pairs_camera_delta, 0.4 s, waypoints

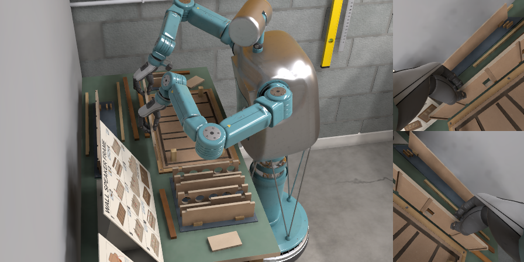R -211 -160 1999, 7 77 63, -98 17 -9, 3, tips 15 38 124, 22 55 126, 3 56 125. L -169 -11 1812, 8 77 63, 98 -17 9, 3, tips 15 -37 124, 22 -55 125, 3 -55 125. Base. Camera 1197, 1 -79 -61

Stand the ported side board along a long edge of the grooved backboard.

R: position x=+29 y=+9 z=+14 rotation rx=+0.3 ry=+1.0 rz=-1.2 grip=-3 thumb thumb_x=+4 thumb_y=+35 thumb_z=-18 index index_x=-3 index_y=-24 index_z=-12 middle middle_x=+1 middle_y=-11 middle_z=-6 | L: position x=+31 y=+10 z=+15 rotation rx=+0.3 ry=+1.0 rz=-1.2 grip=-3 thumb thumb_x=+5 thumb_y=-34 thumb_z=-18 index index_x=-3 index_y=+23 index_z=-12 middle middle_x=+2 middle_y=+13 middle_z=-7
